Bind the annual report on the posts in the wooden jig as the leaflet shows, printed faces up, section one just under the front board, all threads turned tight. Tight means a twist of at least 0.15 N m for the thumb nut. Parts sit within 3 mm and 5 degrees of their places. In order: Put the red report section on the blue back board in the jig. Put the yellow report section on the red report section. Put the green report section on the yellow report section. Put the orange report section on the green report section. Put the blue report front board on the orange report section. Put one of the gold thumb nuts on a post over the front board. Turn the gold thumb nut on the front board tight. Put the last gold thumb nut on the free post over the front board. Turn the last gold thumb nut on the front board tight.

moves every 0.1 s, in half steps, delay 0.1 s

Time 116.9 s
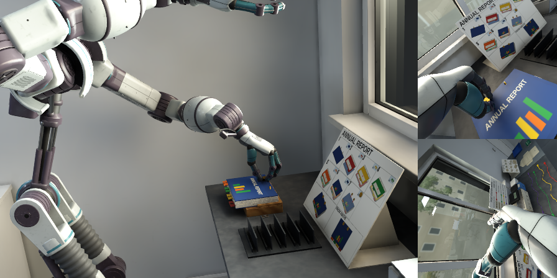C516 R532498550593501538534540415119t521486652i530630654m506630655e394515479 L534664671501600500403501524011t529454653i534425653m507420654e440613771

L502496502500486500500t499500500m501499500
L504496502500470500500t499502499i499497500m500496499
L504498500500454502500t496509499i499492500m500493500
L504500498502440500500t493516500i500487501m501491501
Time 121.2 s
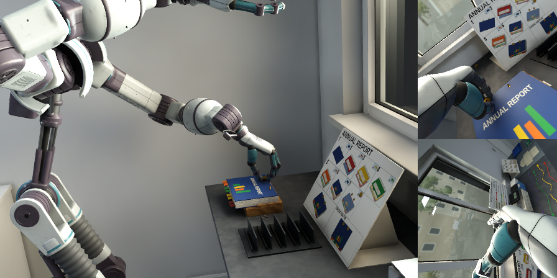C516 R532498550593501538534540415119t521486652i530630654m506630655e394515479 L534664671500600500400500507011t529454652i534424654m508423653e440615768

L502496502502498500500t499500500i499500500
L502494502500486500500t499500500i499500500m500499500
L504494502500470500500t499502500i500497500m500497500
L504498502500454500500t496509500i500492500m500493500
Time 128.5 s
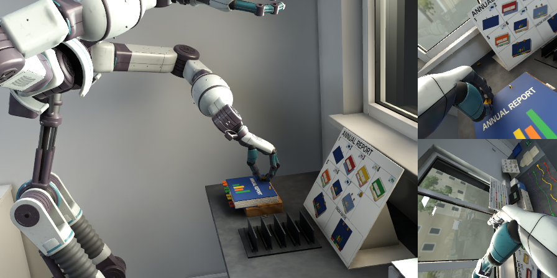C516 R532498550593501538534540415119t521486652i530630654m506630655e394515479 L534663671500600500400500501011t522458652i535427655m508426654e467565771

L502498500t500501500i500499500m500499500
L502496500500500500500
L502496500500488500500t500501500i500499500
L502496500500472498500m500499500e511512481
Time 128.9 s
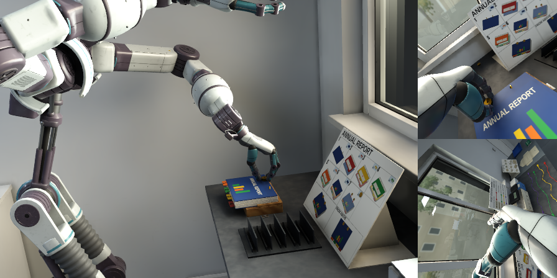C516 R532498550593501538534540415119t521486652i530630654m506630655e394515479 L534663671500600500400500501015t523461653i536425655m508425654e467565772

L502498500502454498500t500503500i500496500m500496500
L504500498502440500500t499508500i499491500m500492500e525528452
L504500496502436500500t499512500i499489500m501490500
L502500496502436500500t499508500i499492500e525530445
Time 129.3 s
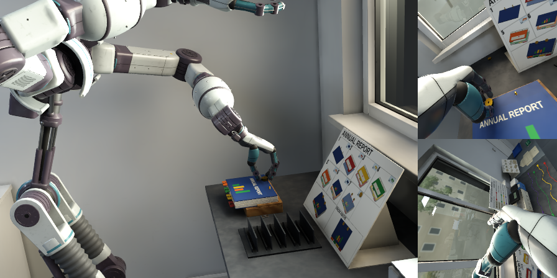C516 R532498551593501538534540415119t521486652i530630654m506630655e394515479 L535663672500600499405500469023t522464653i535421655m508421654e470570766

L500502498502444500500t500503501i499496500
L500500498502458500500
L498502498502476502500t500499500m500499500
hold
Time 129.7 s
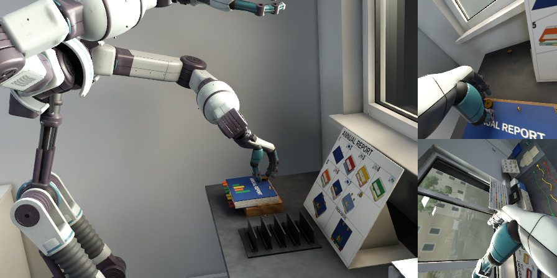C516 R532498550593501537534540415119t521486652i530630654m506630655e394514479 L535663671500600499425500434038t521472653i534413655m509414654e474576756

L500500500
hold
hold
hold
L498504498t500497500i500504500m500503500
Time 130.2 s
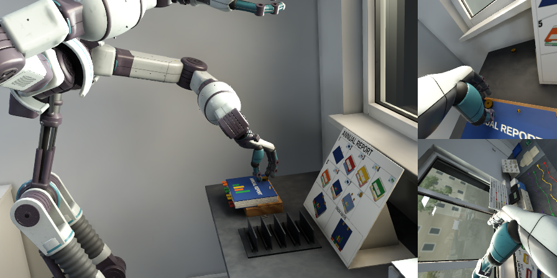C516 R532498550593501538534540415119t521486652i530630654m506630655e394515479 L535663671500600500428500431038t521471653i534413655m509413654e474576755

L496508496t500496500i500505500m500504500
L496508498i500505500m500504500
L496506498t500496500i500506500m500504500
Li500505500m500504500
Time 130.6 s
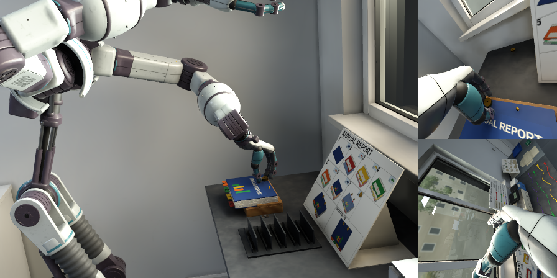C516 R532498550593501538534540415119t521486652i530630654m506630655e394515479 L534663671500600500428500431031t521468653i534417655m509416654e474577755

Lt500497500i500506500m500504500
Lt500497500i500506499m500504500
Lt500496500i500500499m500499500
L500504502
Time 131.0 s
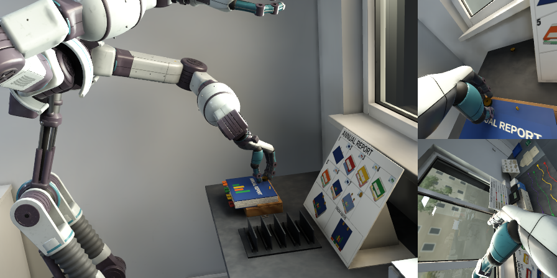C516 R532498550593501538534540415119t521486652i530630654m506630655e394515479 L534663671500600500428500431025t522466653i534422655m509420654e474577755

L500504502502502498500t500494500i499499500
L500504502502514498500t500494500i499499500e499488510
L500506502502530500500t500494500
L500506504500548500500t499494500
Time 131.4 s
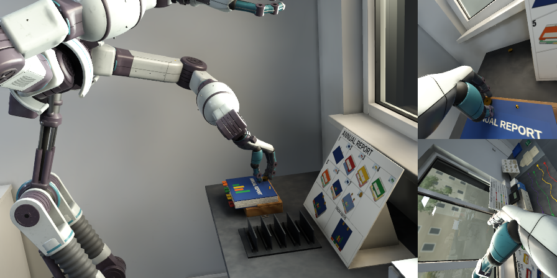C516 R532498550593501538534540415119t521486652i530630654m506630655e394515479 L534663670500600500423500437022t522462654i533420655m509418654e474576756

L498506506500556500500t499494499e483470549
L500506506500548498500t498495499
L500506504500536500500t498494498i500502499m500503499
L500506504500520500500t499483494i499508498m500508497
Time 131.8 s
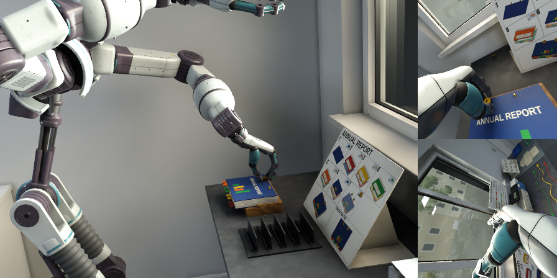C516 R532498550593501538534540415119t521486652i530630654m506630655e394515479 L534663670500600500405500468018t525457653i533420654m509418654e471571764

Lt500472489i498514496m499513495
Lt500470487i498513496m499514494
hold
L502504506i499512496
L502504506500508500500
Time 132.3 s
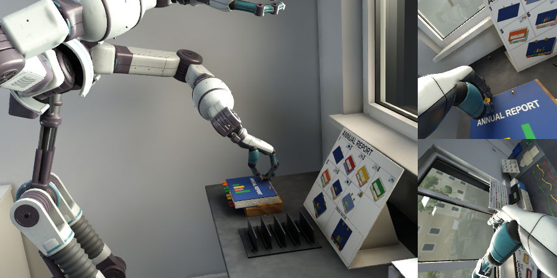C516 R532498550593501538534540415119t521486652i530630654m506630655e394515479 L533664670500600500404500473012t525455652i533423654m508421653e470570766

L502504506500520500500
L502504506500532500500e489480523
L504502506500540498500
L504502506500538498500
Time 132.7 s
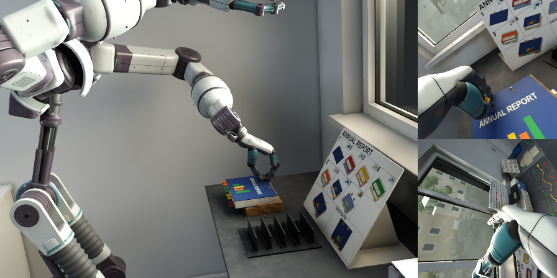C516 R532498550593501538534540415119t521486652i530630654m506630655e394515479 L533664671500600500400500490011t527454652i534424654m508421653e469568769

L502502504500528500500
L502502502500514500500t495473489i497513496m500511496
hold
hold
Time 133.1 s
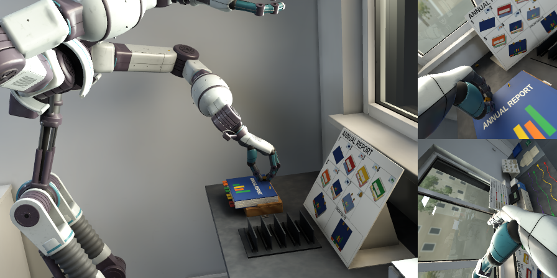C516 R532498550593501538534540415119t521486652i530630654m506630655e394515479 L534664671501600500400501507011t529453652i533422654m507423653e466565772

hold
Lt496480492i499511496m501508497
L502500502t498493498i500504499m500503499
L502498502t500501500i500499500m500499500
L502496500
L502492500t499500500i499499500m500499500e502488500
L502488500t499500500m500499500
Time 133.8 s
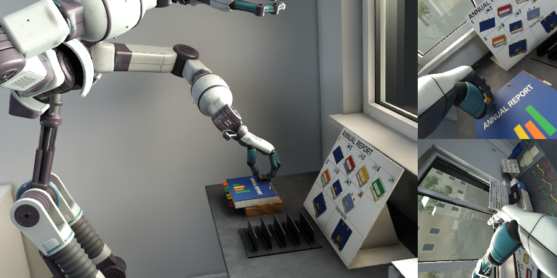C516 R532498550593501538534540415119t521486652i530630654m506630655e394515479 L534663671500600500400500507014t530456653i534421654m507422653e466565773

L502478500t499502500i500497500m500497500
L504472500500502496500t497509499i500493500m500493500
L516460497497502486500t495515500i500489500m501489501
L530452498495500476500t494517500i500488500m501487501e491496513
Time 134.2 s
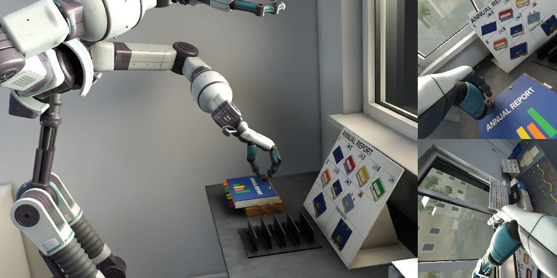C516 R532498550593501538534540415119t521486652i530630654m506630655e394515479 L535659671502600500400502508020t529459653i533418654m507418653e466562774

L546450499494500462500t495512501m501491501e487508515
L558454499493502450500i500497500m501496500e483528513
L568468498493502448500i500501500m501500500e484544505
L578476498493502450500t499501500m501502500e490550495
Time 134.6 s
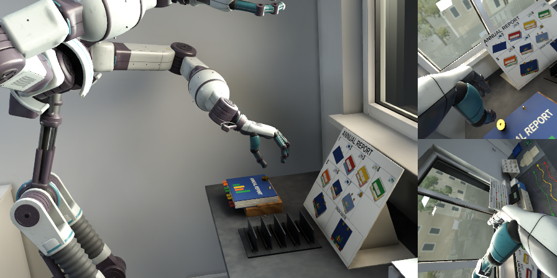C516 R532498550593501538534540415119t521486652i530630654m506630655e394515479 L545648671528596496404528508049t523475653i533406654m508406654e464564776

L590490499496504458500e499546484
L596504501498504468500m500501500e511540473
L602516502501502480500e520530463
L602528504502502492500e528520456
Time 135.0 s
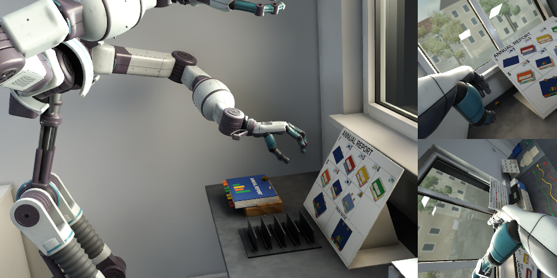C516 R532498551593501538534540415119t521486652i530630654m506630655e394515479 L565644671554584492417555509048t522476653i533408654m509408654e464572773

L602536504502502508500e537500448
L600548504503502520500e547486437
L601552506504502528500e554472423
L595560507504502534500e557466411
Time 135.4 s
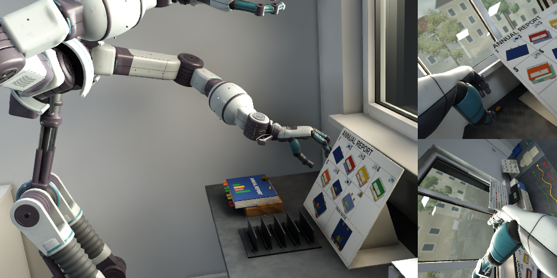C516 R532498551593501537534540415119t521486652i530630654m506630655e394514479 L587652672551586493415551511048t522476653i533408654m509408654e472573762

L586556505504502532500e557468401
L572558504504500528500e550474393
L556548503505500524500e542480397
L542532500503500520500e529490410
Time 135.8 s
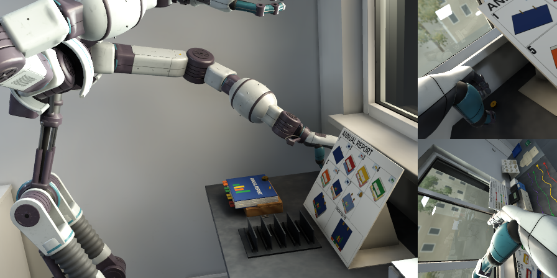C516 R532498550593501537534540415119t521486652i530630654m506630655e394514479 L604667673529596495405529513048t522476653i533408654m509408654e483567741

L526522497503500514500e516502437
L516510497502500508500e508506461
L506508500e501510486
Le498510500
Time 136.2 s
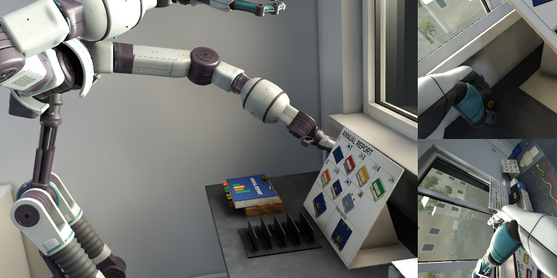C516 R532498550593501537534541415119t521486652i530630654m506630655e394514479 L610673673518598497403518515048t522476653i533408654m509408654e488566726

hold
hold
hold
hold
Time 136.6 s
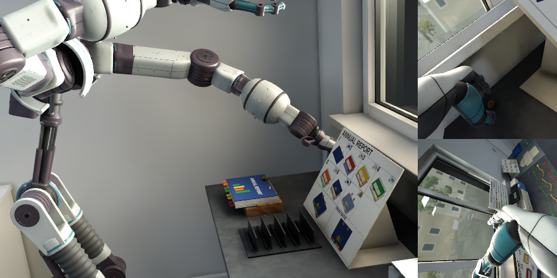C516 R532498550593501538534540415119t521486652i530630654m506630655e394515479 L610673673518598498403518514048t522476653i533408654m509408654e487567726

hold
L502504500500498504500t500498500m500502500
L506510500501498510500t500495500i500504500m500505500e501512478
L510516497503500514500e500528464
L512522497503500518500t500496500m500505500
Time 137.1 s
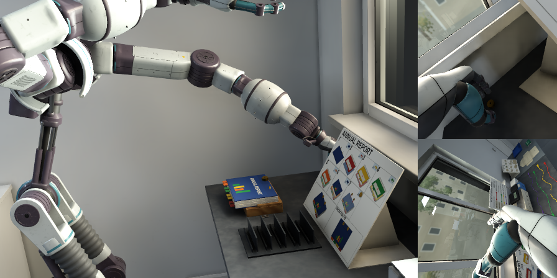C516 R532498551593501538534540415119t521486652i530630654m506630655e394515479 L611673673514599498402515514045t522474653i533408654m509410654e488569724

L516518497503498518500t500496500i500504500
L510516497503498516500
L504512498t499500500i500499500
L502504500500500502500t500495499i500501500m500503499
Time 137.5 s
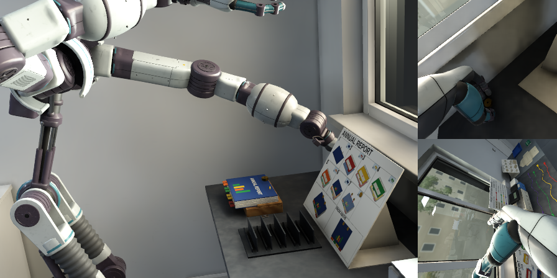C516 R532498550593501537534540415119t521486652i530630654m506630655e394514479 L612678672501600499401501513035t522469653i533414654m509414654e487577711

Lt499500500i500500501m500501500
Lt500498500i500501500
Lt500493499i500503500m500503500
Lt500501500i500502500m500499500
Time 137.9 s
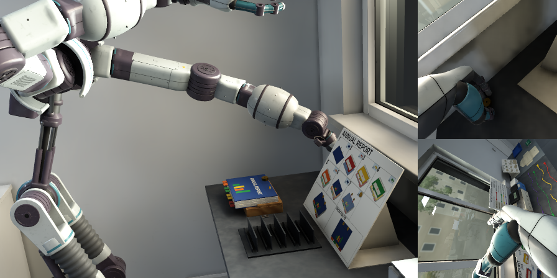C516 R532498551593501538534540415119t521486652i530630654m506630655e394515479 L612678672500600499401500513033t521468653i533414655m509416654e487578709

Lt500500501m500501500
Lt500499500i500503500m500503500
Lt500496500i500505500
L500502500t500495500i500505500m500504500
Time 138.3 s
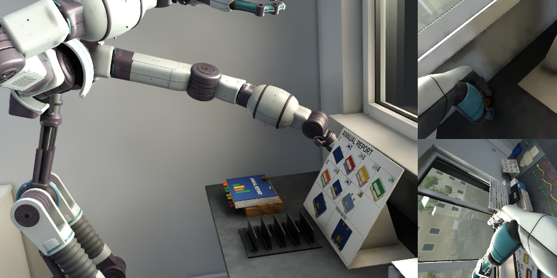C516 R532498550593501538534540415119t521486652i530630654m506630655e394515479 L613678672500600500401500513029t521466653i533416655m509417654e487578709

Lt500496500i500505500m500504500
Lt500496500i500505500m500504500
Lt500496500i500505500m500499500
Lt500501500i500505500
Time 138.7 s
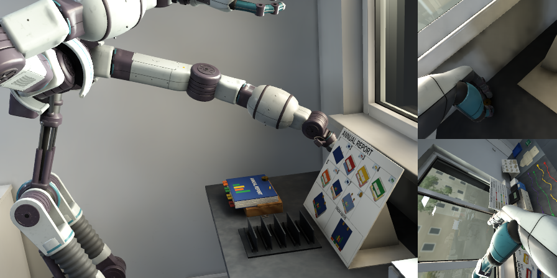C516 R532498550593501538534540415119t521486652i530630654m506630655e394515479 L613679672500600499401500513019t522462653i533423655m509422654e487578709

Li500506500m500499500
Lt500496499i500502500m500502500
L500500500t501487497i499503498m500505498
hold
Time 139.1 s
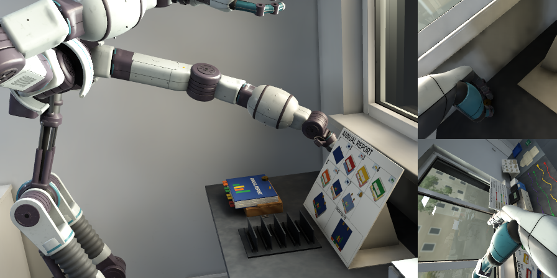C516 R532498550593501538534540415119t521486652i530630654m506630655e394515479 L613679672500600500401500513018t521462653i534428655m509421654e487578709

Li499504498m500505498
Lt501488496i499506498m499506498
Lt501486496i499507498m499507498
hold
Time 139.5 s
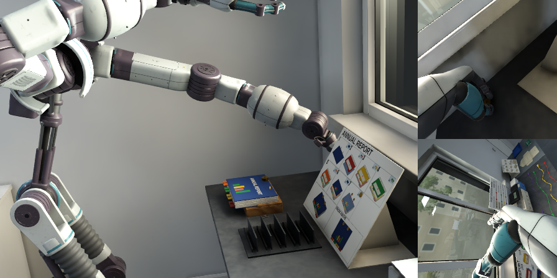C516 R532498550593501538534540415119t521486652i530630654m506630655e394515479 L613679672500600500401500513014t522458653i533426654m509421654e487578709

Lt501486496m500508497
Li499508498
hold
Lt501485495
